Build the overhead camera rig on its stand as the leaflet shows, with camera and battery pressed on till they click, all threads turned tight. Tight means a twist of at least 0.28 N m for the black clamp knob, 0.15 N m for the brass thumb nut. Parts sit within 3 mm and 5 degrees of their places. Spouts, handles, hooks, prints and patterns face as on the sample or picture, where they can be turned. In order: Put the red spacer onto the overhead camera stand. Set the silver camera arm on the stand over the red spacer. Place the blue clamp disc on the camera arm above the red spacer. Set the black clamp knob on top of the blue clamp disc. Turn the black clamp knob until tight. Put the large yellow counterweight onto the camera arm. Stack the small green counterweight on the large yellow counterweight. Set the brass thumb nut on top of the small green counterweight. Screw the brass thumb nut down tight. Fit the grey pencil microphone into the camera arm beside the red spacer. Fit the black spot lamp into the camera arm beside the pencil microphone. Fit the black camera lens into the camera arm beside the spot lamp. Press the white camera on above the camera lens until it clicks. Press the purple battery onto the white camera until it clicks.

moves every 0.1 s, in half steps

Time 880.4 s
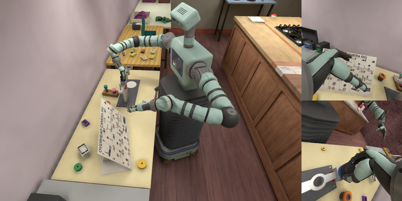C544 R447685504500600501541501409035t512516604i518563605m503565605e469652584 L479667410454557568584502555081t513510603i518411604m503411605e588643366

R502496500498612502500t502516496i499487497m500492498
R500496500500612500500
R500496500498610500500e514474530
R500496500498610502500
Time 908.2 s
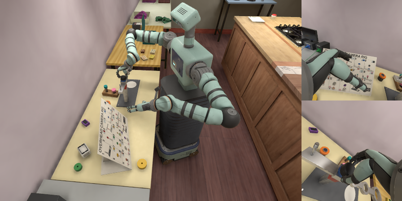C544 R446686503499600500404499528047t513509605i518569605m503568605e463632570 L479667409454557568584502555081t513510603i518411604m503411605e588643366

R502498502500486498500
R504498501500468498500
R504498501498438500500
R503498504498410500500
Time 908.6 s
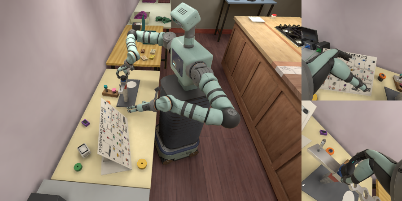C544 R447686502501600500400501502047t513509605i518569605m503568605e465638577 L479667409454557568584502555081t513510603i518411604m503411605e588643366

R503498506500398500500
R503498506500396500500
R503498504498394500500
R500496502498394500500
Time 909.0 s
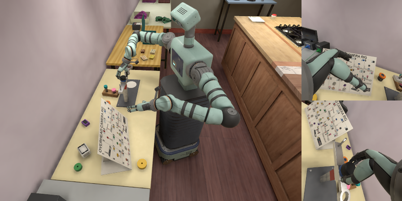C544 R447686503501600501428501430047t513509605i518569605m503568605e473644593 L479667410454557568584502555081t513510603i518411604m503411605e588643366

R500496502498396500500
R500498502498396500500
R500498502498396498500e489530475
R500496502498396498500
